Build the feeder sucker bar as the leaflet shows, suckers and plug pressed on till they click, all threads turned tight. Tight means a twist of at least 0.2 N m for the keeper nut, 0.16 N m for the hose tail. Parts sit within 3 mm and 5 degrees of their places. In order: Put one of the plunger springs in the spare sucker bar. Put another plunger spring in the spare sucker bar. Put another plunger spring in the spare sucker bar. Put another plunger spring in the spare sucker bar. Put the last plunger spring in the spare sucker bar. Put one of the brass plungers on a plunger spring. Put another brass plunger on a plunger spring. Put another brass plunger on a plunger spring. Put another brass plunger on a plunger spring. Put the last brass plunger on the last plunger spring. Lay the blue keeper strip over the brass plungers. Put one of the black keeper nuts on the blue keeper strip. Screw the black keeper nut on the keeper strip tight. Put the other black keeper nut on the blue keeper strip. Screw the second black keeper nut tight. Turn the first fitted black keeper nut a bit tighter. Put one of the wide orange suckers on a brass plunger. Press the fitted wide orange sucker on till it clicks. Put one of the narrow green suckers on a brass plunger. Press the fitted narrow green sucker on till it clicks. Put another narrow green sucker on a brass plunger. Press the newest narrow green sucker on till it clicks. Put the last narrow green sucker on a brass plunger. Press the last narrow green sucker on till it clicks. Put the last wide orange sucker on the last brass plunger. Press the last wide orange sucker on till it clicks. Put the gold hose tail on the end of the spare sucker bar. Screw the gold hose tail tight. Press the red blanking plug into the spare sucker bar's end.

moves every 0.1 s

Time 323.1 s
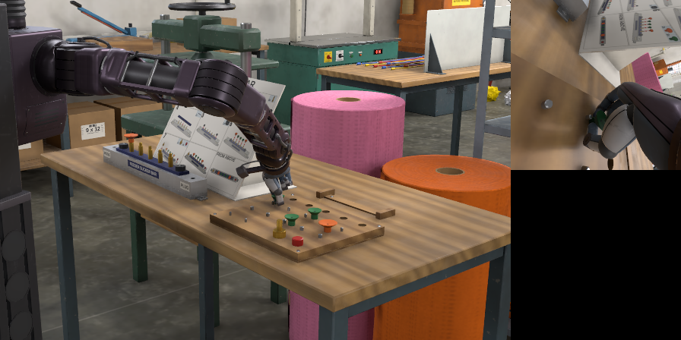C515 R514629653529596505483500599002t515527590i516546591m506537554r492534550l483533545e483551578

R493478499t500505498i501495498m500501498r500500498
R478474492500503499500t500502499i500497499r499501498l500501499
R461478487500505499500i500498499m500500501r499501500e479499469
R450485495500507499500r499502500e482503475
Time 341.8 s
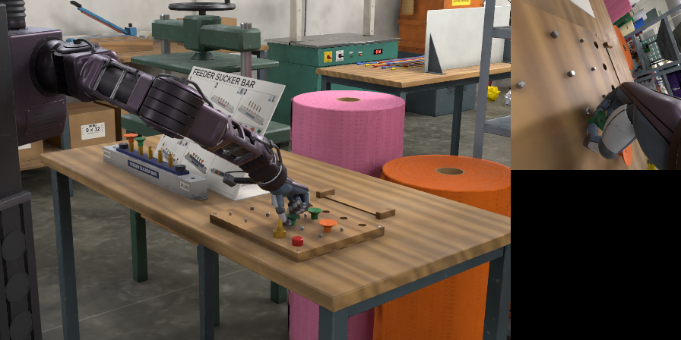C515 R520629618525596485552500585004t514526590i515548592m505537555r492534550l482533545e465555556

R493480509
R481477523
R470481536500500499500e503508503
R464486546t501502499i501497498m500500501e512511512
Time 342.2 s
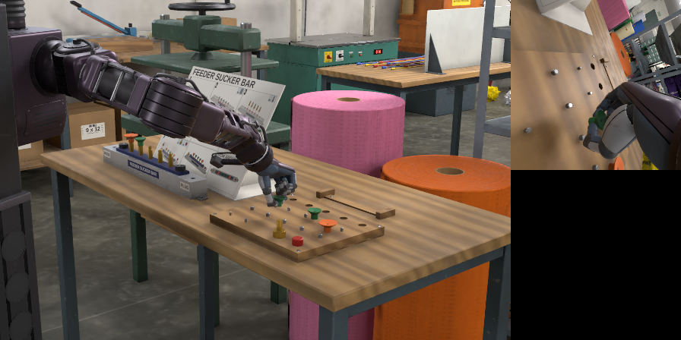C515 R512621628526595485552499585004t514526590i515548592m505537555r492535550l482534545e465555555

R463491548500500499500i501496498e522504521
R463493549500499499500t501503498i501495497m500500499r499501499l500501499e533491534
R464494549500499499500m500500498e539483543
R464494550501499499500t500505498i501495497r500501498l500500498e539486553
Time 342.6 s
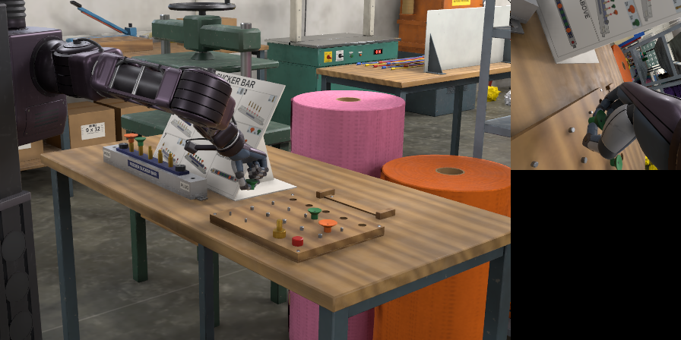C515 R497618647528595485551498586003t515526590i516547591m505537555r491535549l482535544e476553568

R464494552i501494497m500501498l500500498e536491561
R464494552501499499500r500501498e533493568
R466494551t501507498i501493497e526492574
R467494551500499499500e518493577
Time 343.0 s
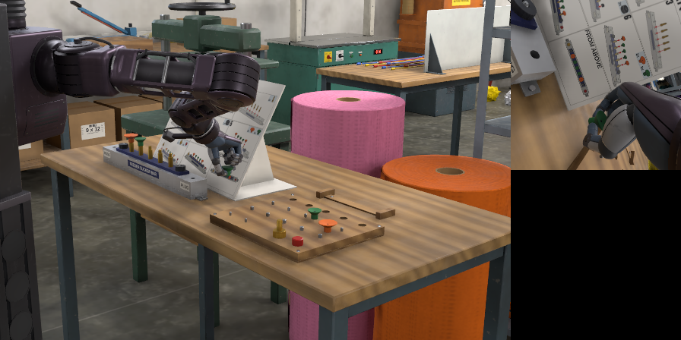C515 R484616667529595486551497586003t515527590i516546591m505538553r492536547l482535543e490549594

R465494552e511491582
R465494552501499499500
R466493552e488463592
R466493550501499498500e477460589
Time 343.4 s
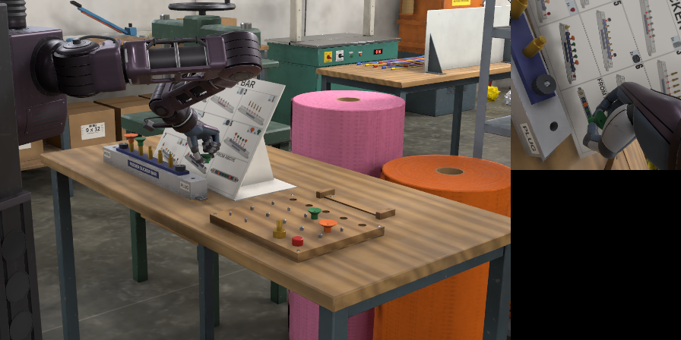C515 R470613688531594487550495587003t515527590i516546592m505538553r492536547l482535543e491542629

R466492550e469465579
R462494548500499499500t500505498e461473570
R461493547t500506498e454472564
R459493545500499499500i501493496e451478556
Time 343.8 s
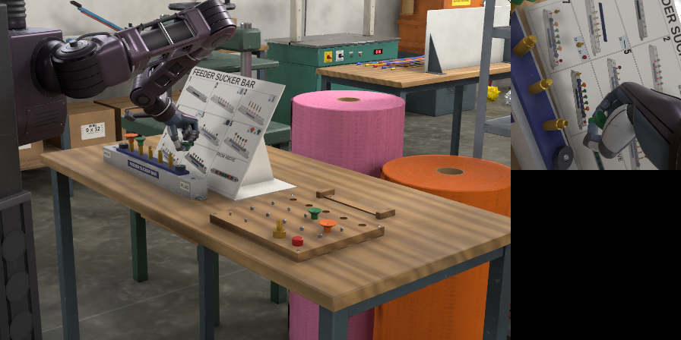C515 R456611708532594488549494587003t515527590i516546592m505538553r492536547l482535543e476529659

R456493543e450484548
R452495537e449490542
R450497530e454497534
R459503521
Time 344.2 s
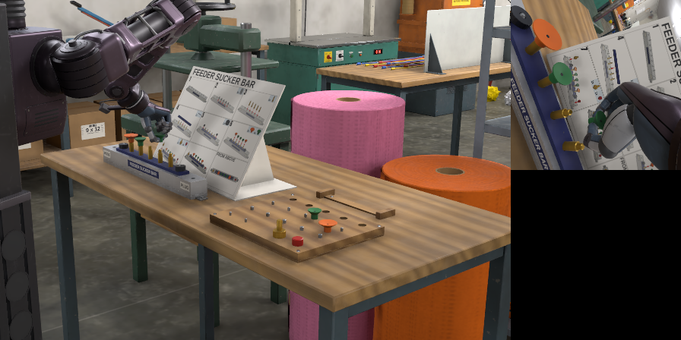C515 R440609721533594488549494587003t515527590i516546591m505538553r492536547l482535543e456524676

R472509513
R486508506
R495503502
hold
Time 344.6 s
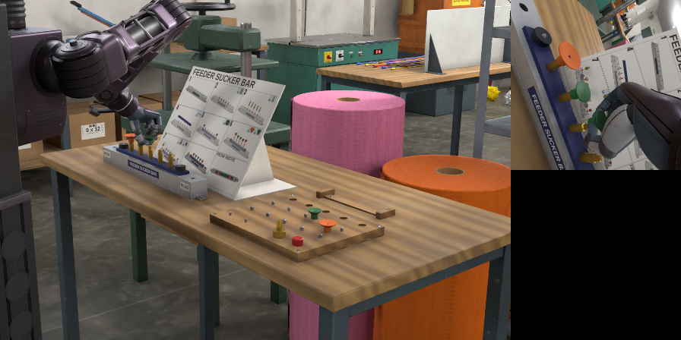C515 R432612724533594488549494587003t515526591i516546592m505538553r492536547l482535543e450528680

hold
hold
hold
R499499498
hold
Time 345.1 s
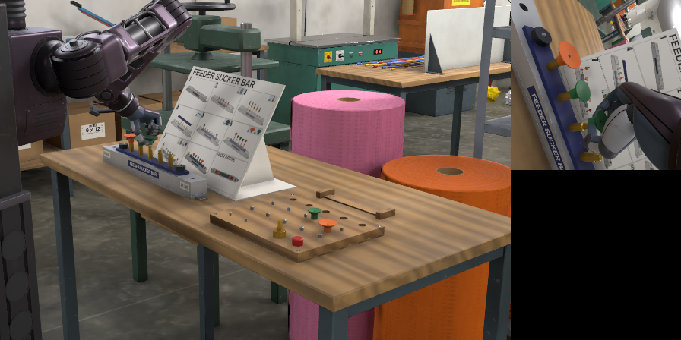C515 R432612724533594488549494587004t514525591i515547592m505538553r492536547l482535543e450528680

hold
Rt501507497i501493496
Rt501505498i501495497
Rt501504498m500499501r500499501l500500501
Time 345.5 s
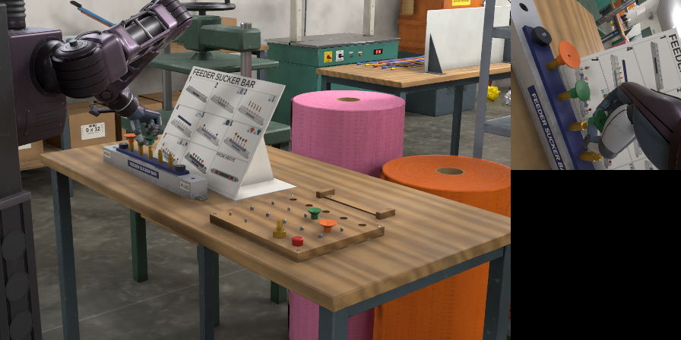C515 R432612724533594488549494587005t515525591i515547592m505538553r492536547l482535543e450528680

R499500499501500499500m500499502r500499502l500500502
R499500498503500499500
R499501498504500499500m500500502
R500502498
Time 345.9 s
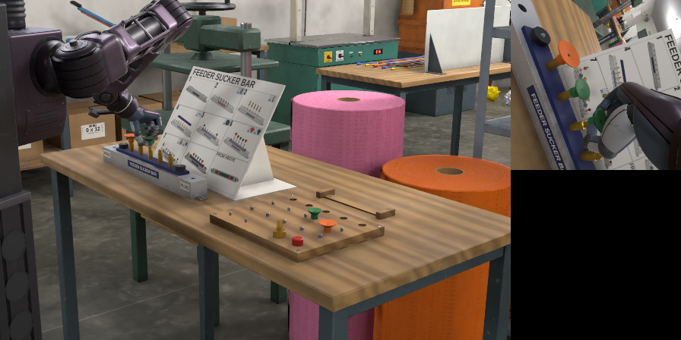C515 R432612724534594491549491587005t515525591i515548592m505537555r492535549l481535544e450528680

R501502499
R501502500
hold
R500502500
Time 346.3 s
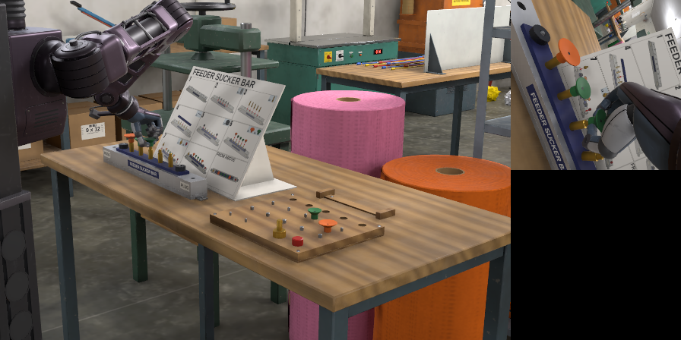C515 R433613724534594492549490587005t515525591i515548592m505537556r492535549l481535544e451529680

Rt500505499r500500501l501499501
R499503500
R500500500i501494497l501500500
Rt501506498m500500499r500500499
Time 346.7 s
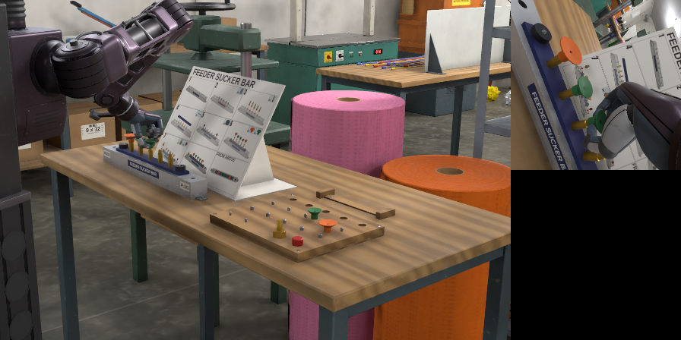C515 R433613724534594491549490587005t515524592i515547592m505537556r492535550l482534545e451529681

hold
Rl500500499
hold
R499499500
R499499500498500499500t500505498i501496498
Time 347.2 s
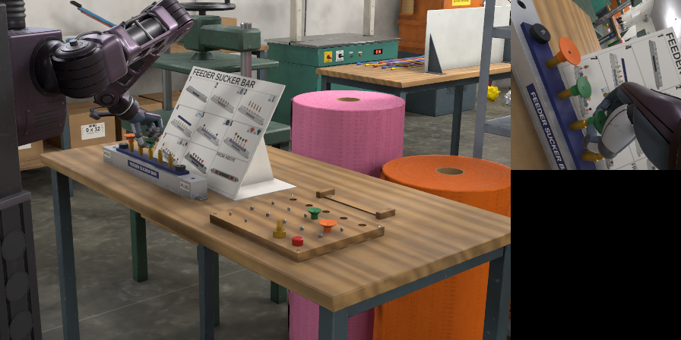C515 R433613724534594491549490587005t515524592i515547592m505537555r492535549l482534544e451529680

R499500501495500498500m500500501l500500501
R499500501495500498500r500500501
R499501500497500499500
R499502500t501506497i501495497
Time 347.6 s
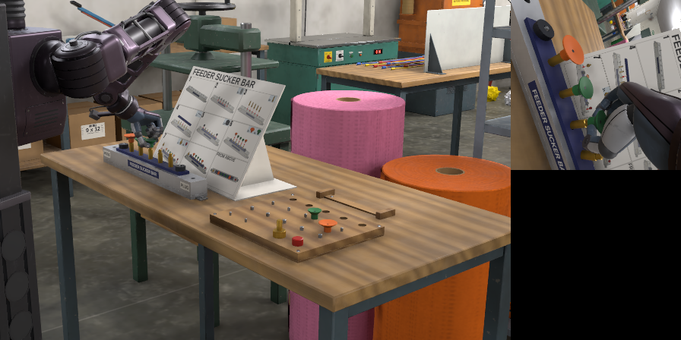C515 R433613724536592486548494587005t515524592i516547592m505537555r492535550l482534545e449529681

R499503500t500505498
hold
R500501500i500495498
hold
